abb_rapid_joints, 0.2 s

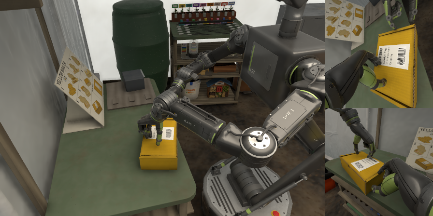R joints 22 47 -41 121 38 -37 51, 454 -79 854, 15 61 -78, 92 20 33, 25, tips 15 19 124, 15 74 125, 6 44 74, -10 40 66, -22 39 59. L joints 73 28 -71 84 74 -68 -17, 553 68 870, 8 18 -98, -40 91 14, 48, tips 15 -14 124, 22 -75 125, 6 -79 125, -10 -40 67, -22 -39 59. Torso joints 362. Base. Camera 639 728 1504, -15 -79 -59, -98 22 -3
T_ROB_R: MoveAbsJ [22.4,47.4,-40.8,121.4,37.6,-37.1,50.8], vmax, fine, tool0;
T_ROB_R: g_MoveTo 24.5;
T_ROB_R: Set_thumb [15.3,19.2,124.3];
T_ROB_R: Set_index [15.0,73.9,125.3];
T_ROB_R: Set_middle [6.4,43.6,73.9];
T_ROB_R: Set_ring [-9.8,39.9,66.0];
T_ROB_R: Set_little [-21.6,39.3,59.4];
T_ROB_L: MoveAbsJ [72.7,28.0,-71.4,83.7,74.1,-68.3,-17.4], vmax, fine, tool0;
T_ROB_L: g_MoveTo 47.7;
T_ROB_L: Set_thumb [14.8,-14.4,124.1];
T_ROB_L: Set_index [21.7,-75.5,125.0];
T_ROB_L: Set_middle [6.2,-78.8,124.9];
T_ROB_L: Set_ring [-10.0,-40.2,66.5];
T_ROB_L: Set_little [-21.7,-39.5,59.1];
Set_torso [362.2];
Set_base [0.0,0.0,0.0];

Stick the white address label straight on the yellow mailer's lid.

T_ROB_R: MoveAbsJ [22.7,46.9,-41.7,120.3,37.9,-38.6,50.6], vmax, fine, tool0;
T_ROB_R: g_MoveTo 22.8;
T_ROB_R: Set_thumb [15.4,19.2,124.4];
T_ROB_R: Set_index [13.1,70.1,124.6];
T_ROB_R: Set_little [-21.4,39.4,59.4];
T_ROB_L: MoveAbsJ [72.0,29.9,-72.0,86.7,73.3,-69.3,-15.9], vmax, fine, tool0;
T_ROB_L: g_MoveTo 45.3;
T_ROB_L: Set_thumb [14.8,-14.9,124.4];
T_ROB_L: Set_index [22.1,-70.2,124.3];
T_ROB_L: Set_middle [6.2,-78.9,124.9];
T_ROB_L: Set_ring [-9.9,-40.1,65.9];
T_ROB_L: Set_little [-21.5,-39.5,59.1];
Set_base [-0.1,-0.1,0.0];
